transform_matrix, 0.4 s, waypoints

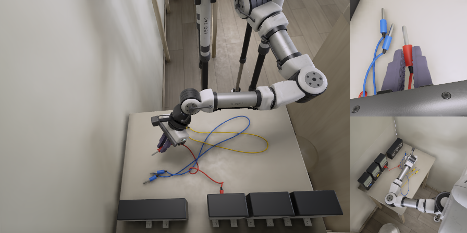R 681 -378 87, 34 -55 -76, -86 -51 -1, 12. Base. Camera 949 -243 782, -49 -10 -87, 4 99 -14
matrix: 0.391 -0.857 0.336 0.681 -0.657 -0.515 -0.550 -0.378 0.644 -0.006 -0.765 0.087; gripper: 0.012
base: 0.000 0.000 0.000

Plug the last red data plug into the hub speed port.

matrix: 0.647 -0.530 0.548 0.712 -0.407 -0.848 -0.339 -0.364 0.645 -0.004 -0.764 0.087; gripper: 0.000
